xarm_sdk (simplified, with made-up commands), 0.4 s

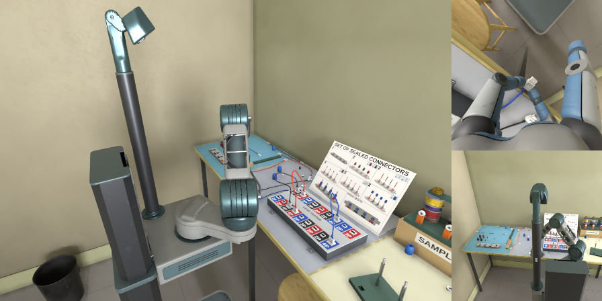R 349 191 5, 9 4 -100, 5 100 4, 12, tips 0 -16 157, 106 0 152, 0 15 157, -106 0 152. Base. Camera -129 -678 731, 39 83 -40, 89 -45 -5
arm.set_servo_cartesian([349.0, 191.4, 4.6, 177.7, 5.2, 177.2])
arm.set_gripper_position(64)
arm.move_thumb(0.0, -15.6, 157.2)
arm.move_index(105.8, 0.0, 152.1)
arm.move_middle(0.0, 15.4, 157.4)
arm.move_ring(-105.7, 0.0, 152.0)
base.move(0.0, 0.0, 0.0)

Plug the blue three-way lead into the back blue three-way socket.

arm.set_servo_cartesian([352.2, 191.2, -13.9, 180.1, 14.9, 177.6])
arm.set_gripper_position(0)
arm.move_thumb(0.0, -12.2, 155.7)
arm.move_index(109.0, 0.0, 149.8)
arm.move_middle(0.0, 10.2, 155.0)
arm.move_ring(-106.1, 0.0, 151.3)
